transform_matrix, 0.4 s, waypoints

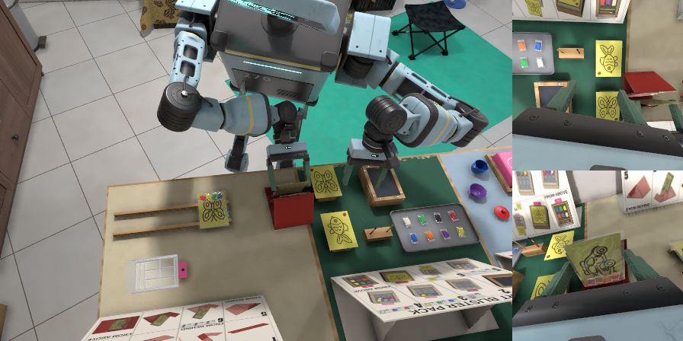R 433 124 95, 82 33 -47, 38 -92 1, 93. L 426 303 181, 30 5 -95, 14 -99 -1, 74. Base. Camera 946 73 969, -52 -6 -85, -21 98 6
right matrix: 0.431 0.381 0.818 0.433 0.190 -0.925 0.330 0.124 0.882 0.013 -0.470 0.095; gripper: 0.093
left matrix: 0.943 0.143 0.301 0.426 0.134 -0.990 0.052 0.303 0.305 -0.009 -0.952 0.181; gripper: 0.074
base: 0.000 0.000 0.000

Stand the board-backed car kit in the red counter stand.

right matrix: 0.430 0.381 0.818 0.441 0.190 -0.924 0.331 0.127 0.883 0.013 -0.469 0.076; gripper: 0.080
left matrix: 0.943 0.143 0.301 0.426 0.133 -0.990 0.052 0.303 0.305 -0.009 -0.952 0.181
